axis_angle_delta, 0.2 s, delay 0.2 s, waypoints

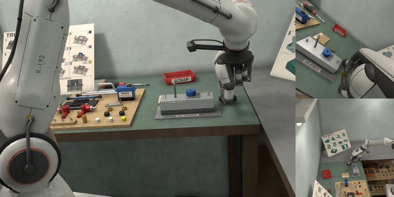R 539 -336 41, 2 0 -100, 98 19 2, 5, tips 25 48 154, 26 85 155, 9 64 90, -15 60 80, -31 60 72. Base. Camera -377 -433 400, 88 33 -34, 31 -94 -11

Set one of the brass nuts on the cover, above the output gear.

position: 1.0 3.2 3.1; rotation: -0.27 0.96 0.11 0.4; gripper: 0.0; thumb: 0.1 0.5 -0.2; index: 0.1 -0.6 -0.2; middle: 0.0 0.0 0.0; ring: 0.0 0.1 0.0; little: 0.1 0.0 0.0
base: 0.0 0.0 0.0
